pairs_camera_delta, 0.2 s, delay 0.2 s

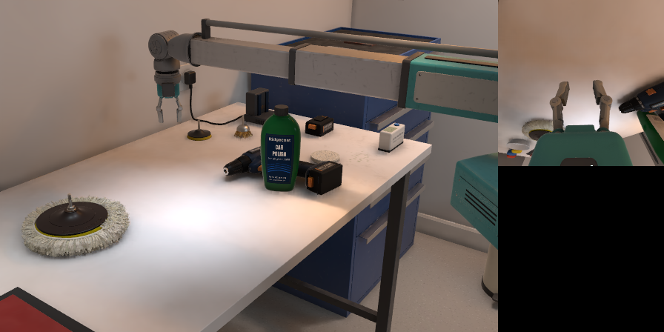R -212 -129 1507, 0 92 39, 99 -6 13, 36. Camera 1388, 0 -92 -39

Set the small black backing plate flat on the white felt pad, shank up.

position x=+34 y=-36 z=+86 rotation rx=+0.2 ry=+0.0 rz=-0.1
